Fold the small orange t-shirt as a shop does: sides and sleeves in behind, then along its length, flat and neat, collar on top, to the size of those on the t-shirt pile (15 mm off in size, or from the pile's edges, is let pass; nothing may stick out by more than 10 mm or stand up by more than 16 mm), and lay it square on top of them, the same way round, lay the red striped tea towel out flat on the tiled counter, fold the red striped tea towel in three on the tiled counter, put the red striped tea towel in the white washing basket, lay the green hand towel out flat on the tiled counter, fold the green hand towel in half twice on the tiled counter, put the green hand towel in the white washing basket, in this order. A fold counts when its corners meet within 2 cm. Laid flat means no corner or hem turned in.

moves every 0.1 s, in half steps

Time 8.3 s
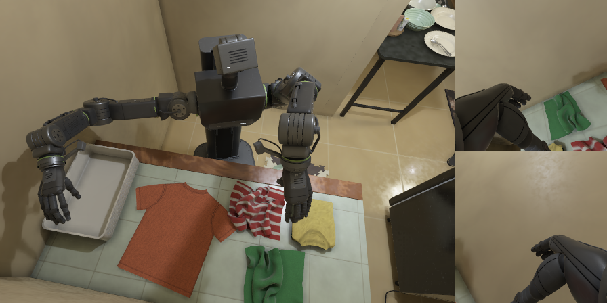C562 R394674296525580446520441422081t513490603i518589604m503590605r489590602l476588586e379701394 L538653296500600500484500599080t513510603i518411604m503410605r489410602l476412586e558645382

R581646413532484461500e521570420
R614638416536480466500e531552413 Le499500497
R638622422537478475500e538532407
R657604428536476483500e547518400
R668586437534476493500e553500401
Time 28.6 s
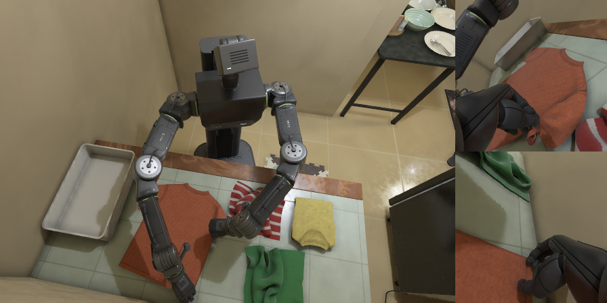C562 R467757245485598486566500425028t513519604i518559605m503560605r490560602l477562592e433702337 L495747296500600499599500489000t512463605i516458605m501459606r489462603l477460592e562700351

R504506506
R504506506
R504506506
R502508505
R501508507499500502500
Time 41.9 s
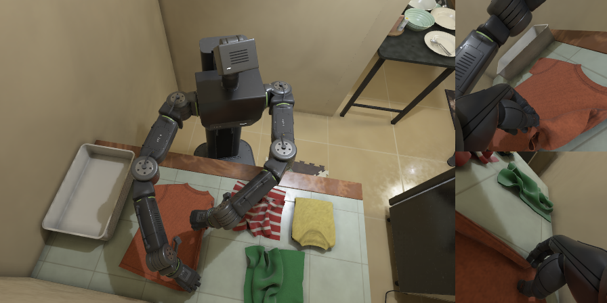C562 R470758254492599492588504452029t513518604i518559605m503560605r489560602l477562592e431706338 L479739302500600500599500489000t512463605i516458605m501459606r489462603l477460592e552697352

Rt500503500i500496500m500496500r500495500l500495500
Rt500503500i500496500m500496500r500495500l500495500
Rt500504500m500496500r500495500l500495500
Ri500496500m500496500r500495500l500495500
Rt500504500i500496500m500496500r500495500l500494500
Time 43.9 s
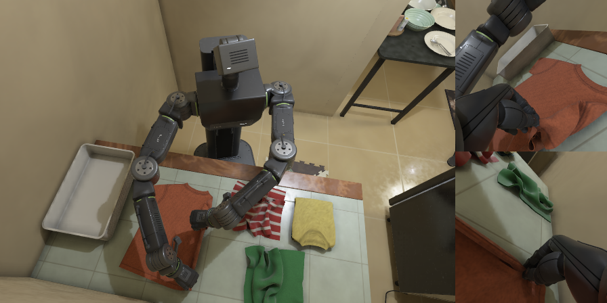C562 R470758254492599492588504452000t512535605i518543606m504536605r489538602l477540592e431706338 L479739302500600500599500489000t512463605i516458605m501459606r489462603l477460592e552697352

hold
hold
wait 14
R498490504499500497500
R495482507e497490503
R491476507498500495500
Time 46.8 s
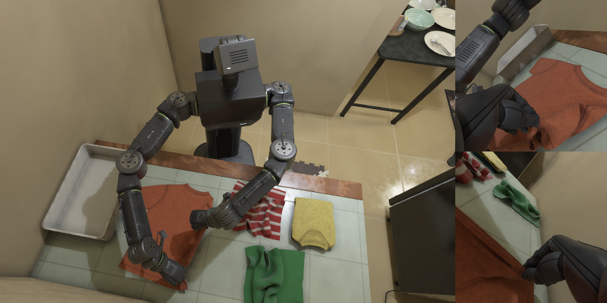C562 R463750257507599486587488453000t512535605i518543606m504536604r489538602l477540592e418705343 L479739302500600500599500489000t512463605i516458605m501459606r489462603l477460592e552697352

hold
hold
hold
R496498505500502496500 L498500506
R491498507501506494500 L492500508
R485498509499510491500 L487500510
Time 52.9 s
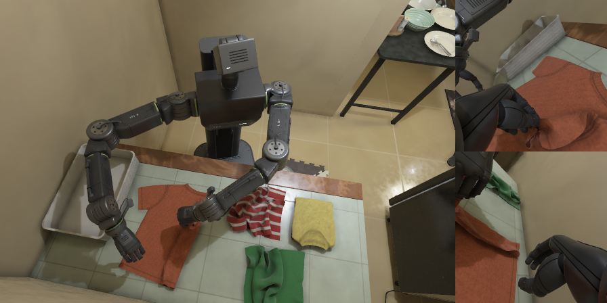C562 R425730275497597477572486432022t513522604i518557605m504557605r489557602l477558592e389699370 L466743306500600500600500499000t512463605i516458605m501459606r489462603l477460592e546699352

R430430551507500518500
R429434550508500517500
R429436550506500516500
R432442547505500513500
R441450542505500513500
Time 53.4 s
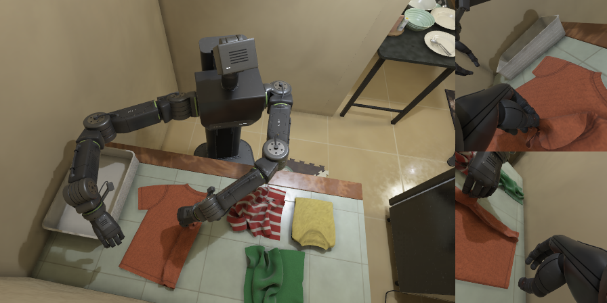C562 R409717285486597481573497431022t513522604i518557605m504557605r489557602l477558592e386697377 L466743306500600500600500499000t512463605i516458605m501459606r489462603l477460592e546699352

R461466531
hold
R495492507
hold
hold
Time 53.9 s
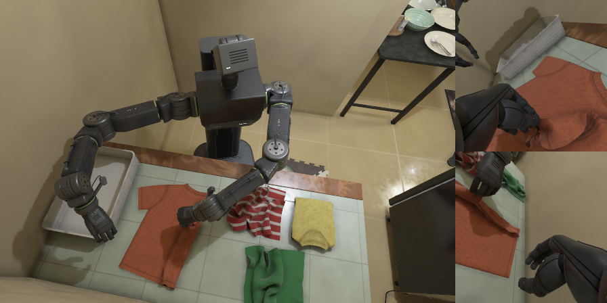C562 R405714288483597482573500431022t513522604i518557605m504557605r489557602l477558592e385697378 L466743306500600500600500499000t512463605i516458605m501459606r489462603l477460592e546699352

hold
R506498502 L503498503
R512498498500498500500 L510498502500498500500 B500499497
R518498493 L517498501 B499498494
R526498489500496500500 L525498498500496500500 B499498492
R535498485500494500500 L532498496500496500500 B499497490
R545498480500492500500e517484477 L542498494500494500500 B499496487
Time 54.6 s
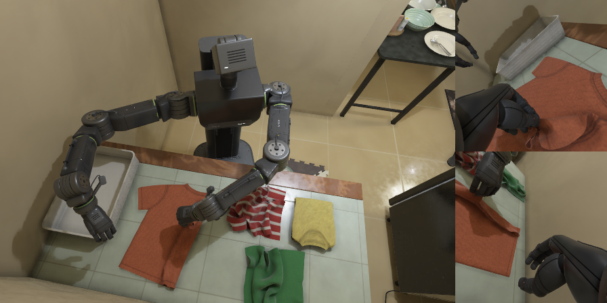C562 R405714288483597483572500431022t513522604i518557605m504557605r489557602l477558592e384696379 L466743306500600500600500499000t512463605i516458605m501459606r489462603l477460592e547699351

R554498475500492500500 L548498490500492500500 B499496484
R558498472498492499500 L554498491501490498500 B498495482
R565496469498492499500 L561498489501490498500 B498494481
R570498469500490500500 L563498490500490500500 B498494479
R576498465500488500500 L566498487500490500500e556490500 B498494478
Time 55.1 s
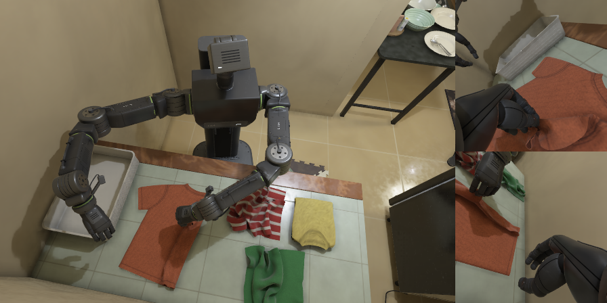C562 R404714289483597483572500431022t513522604i518557605m504557605r489557602l477558592e381693381 L465743307500600500600500498000t512463605i516458605m501459606r489462603l477460592e548698347

R579498462500488500500 L571498487500488500500 B498494478
R581498463498488499500 L574498486500488500500 B498494477
R581498463498488499500 L574498486500488500500 B498494477
R579498462497488501500 L571498487500490500500 B498493477
R577498463499490502500 L571500487501490498500 B498493478
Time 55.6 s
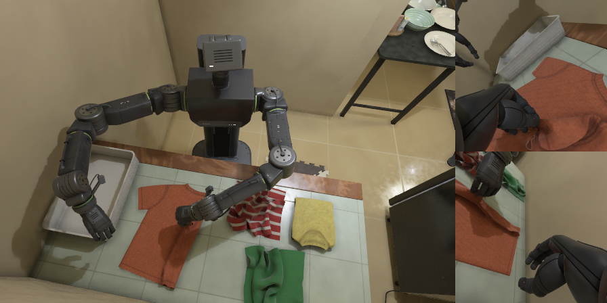C562 R404714289483597483572500431022t513522604i518557605m504557605r489557602l477558592e380690381 L465743306500600499600500498000t512463605i516458605m501459606r489462603l477460592e551696344

R574500464500490500500e538486453 L566500487501490498500 B498494479
R571498467500490500500 L564498488500490500500 B498495481
R567496470498490499500 L561498489500490500500 B498495483
R559498473498492499500 L554498491502492501500 B498496484
R549498477498492499500 L545498491502492501500 B499496486
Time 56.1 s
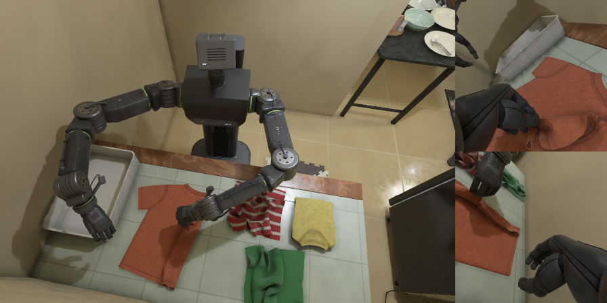C562 R404714289483597483572500431022t513522604i518557605m504557605r489557602l477558592e380688382 L465743307500600500600500498000t512463605i516458605m501459606r489462603l477460592e552696342

R541500481500494500500 L537498494500494500500e528494506 B499497489
R533498484 L530500496 B499498492
R526498489499496502500 L523498497500496500500 B499498494
R517496496 L515498500
hold
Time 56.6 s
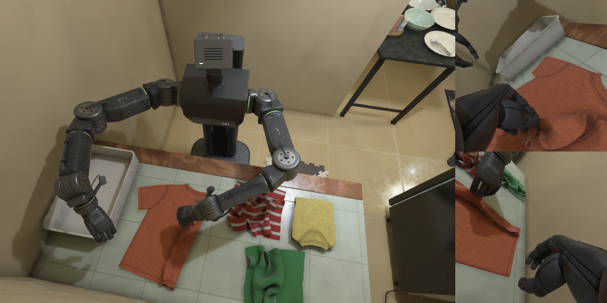C562 R405714288483597482573500431022t513522604i518557605m504557605r489557602l477558592e380687381 L466743307500600500600500499000t512463605i516458605m501459606r489462603l477460592e553695341

hold
hold
L501498503
L496500505498498495500
L491504505496498489500
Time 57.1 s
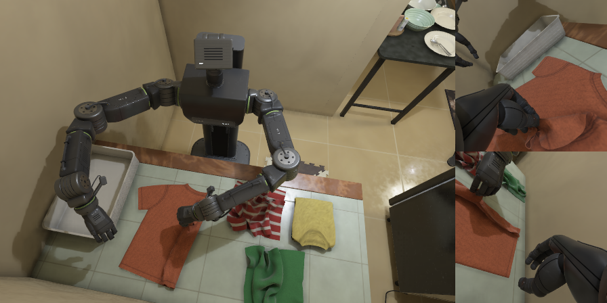C562 R405714288483597482573500432022t513522604i518557605m504557605r489557602l477558592e380687381 L466743306500600500600500499000t512463605i516458605m501459606r489462603l477460592e553695341

L488506508494496484500
L485508509491496481500
R501498503 L483510508490494478500
L482512507491494476500
L482514507489494474500
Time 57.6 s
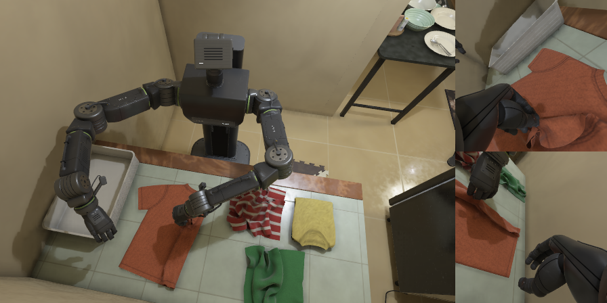C562 R405714288483597482573500432022t513522604i518557605m504557605r489557602l477558592e380687381 L464745307513599495599487503000t512463605i516458605m501459606r489462603l477460592e546690341

L483514510489494474500
L483516510489492474500
L483518510487490475500
L483520508487490475500e438478513
L486520507486490477500e441484512
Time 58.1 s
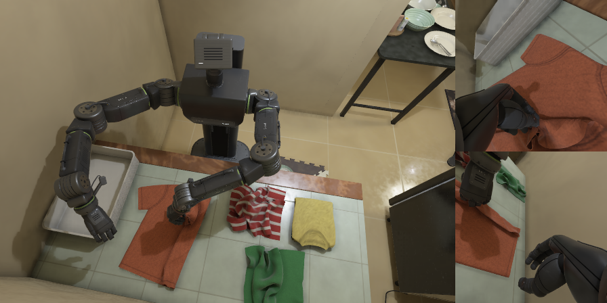C562 R405714288483597482573500432022t513522604i518557605m504557605r489557602l477558592e380687381 L460749309534593489594467511000t512463605i516458605m501459606r489462603l477460592e534686343

L486520507488492477500e444490513
L488520508489492480500
L491518507490492483500
L491516507491492485500e463510506
L496510505493496491500
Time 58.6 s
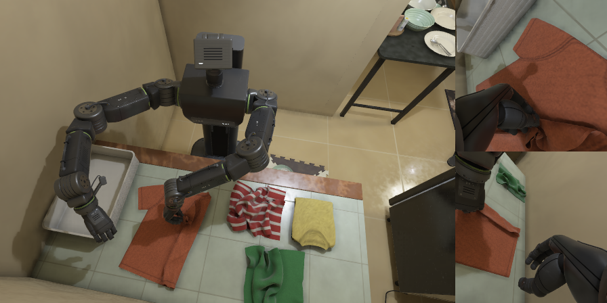C562 R405714288483597482573500432022t513522604i518557605m504557605r489557602l477558592e380687381 L457753310548586485587455520000t512463605i516458605m501459606r489462603l477460592e524685345

hold
L501502503
L503500503498500499500
hold
L501498503
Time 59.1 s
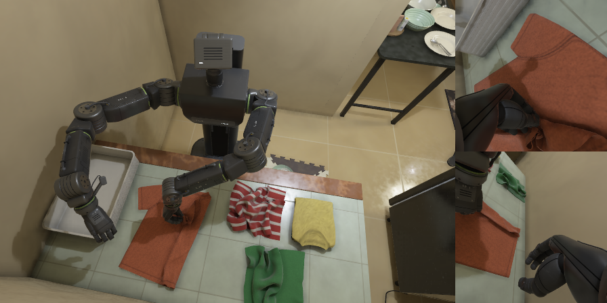C562 R405714288483597482573500432022t513522604i518557605m504557605r489557602l477558592e380687381 L457754310550585483586453521000t512463605i516458605m501459606r489462603l477460592e522685345

hold
L498498504t503478490i501512495m502507496r500498500l500499500
L494500508t502492496i501503498m502499498r500493500l499493501
L490500513t501509499i500491500m501490499r499485500l499486501e493518497
L487500516t500519501i497489500m502486499r500485500l500482500e491522496
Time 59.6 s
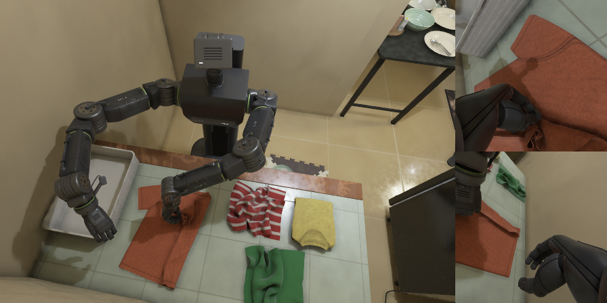C562 R405714288483597482573500432022t513522604i518557605m504557605r489557602l477558592e380687381 L456754310550585483586453521000t512457603i520458605m502457606r489458602l476456592e521686345

L485500515502500501500t501522502i499488501m501487500l501489499e488522497
L480500515t501512501i499492500m501493500r501495500e483520499
L478500517t500504500i500496500m500498500r500498500e480520500
L477498518500500500500m500501500e478520501
L475498518t500499500e479518504
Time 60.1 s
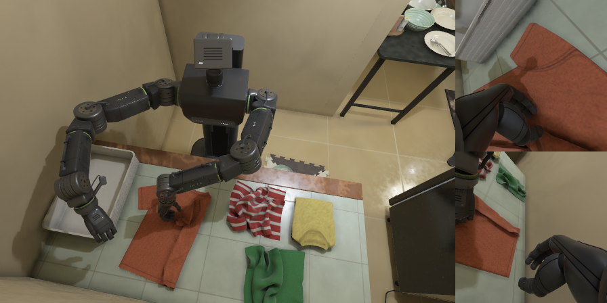C562 R405714288483597482573500432022t513522604i518557605m504557605r489557602l477558592e380687381 L451755313550585484586453521021t513478604i518445605m503443605r490444602l477442592e519689345

L475498518e479520504
L475496518501500503500e481518503
L478494517500500504500e487518501
L478490517501500507500e492520499
L480490517502500510500e497522497
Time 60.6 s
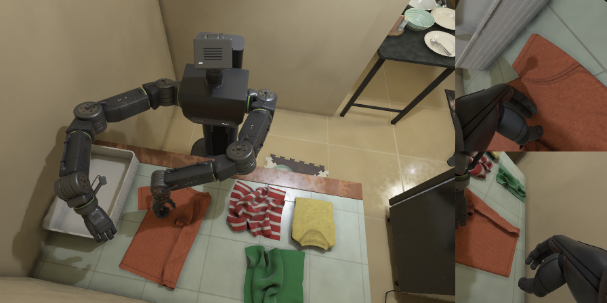C562 R405714288483597482573500432022t513522604i518557605m504557605r489557602l477558592e380687381 L445754317549586484587455521020t513477604i518445605m503444605r489444602l477442592e516693346

L480488515502500510500e494518498
L482486516502500510500e496514498
L483484514503500508500e496512500
L485482515503500508500
L486482512503500508500
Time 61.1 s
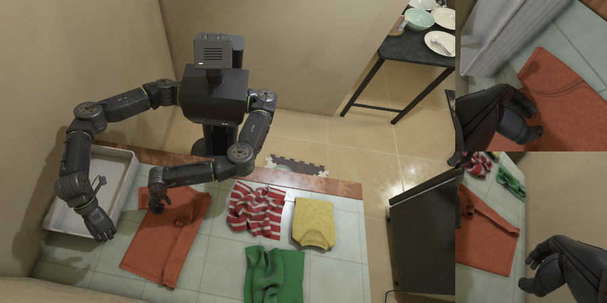C562 R405714288483597482573500432022t513522604i518557605m504557605r489557602l477558592e380687381 L441751320544589486589459520020t513477604i518445605m503444605r489444602l477442592e515695345

L488484512501500507500
L492488509
L495492507
hold
hold
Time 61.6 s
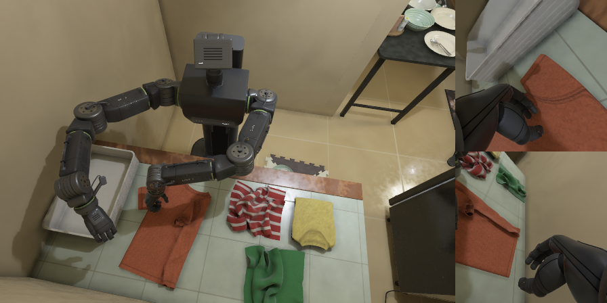C562 R405714288483597482573500432022t513522604i518557605m504557605r489557602l477558592e380687381 L438749321541590487590462520020t513477604i518445605m503444605r489444602l477442592e515695345

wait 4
L501498503
hold
hold
hold
L513492499502500510500t500503500i500496500m500497500r500497500l500497500
L524486495506502518500t500506500i500494500m500494500r500494500l500494500
L537482490509502525500
